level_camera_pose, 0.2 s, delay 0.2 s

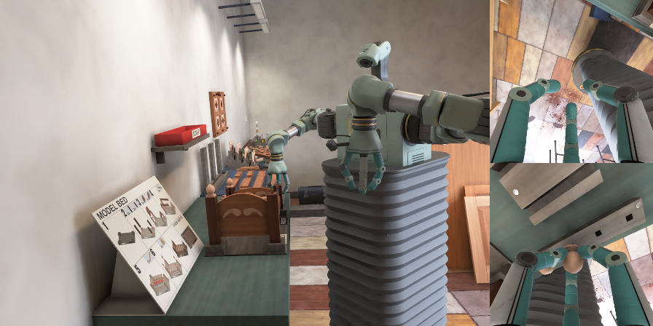R 123 446 1704, 0 100 0, 92 0 39, 19, tips 0 -14 145, 16 9 145, -17 10 145. L 287 252 954, -4 100 4, -70 -6 71, 38, tips 0 28 147, 23 -13 147, -23 -13 146. Base. Camera 506, -1 17 98, 100 8 0
R531611676500600500592500539019t500500500i500500500m500500500 L572563489496600504430494571038t500500500i500500500m500500500 B500500500

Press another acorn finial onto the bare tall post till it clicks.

R524595664505600499597496523004t500521487i470483478m530483479 L572563488496600504430494571038
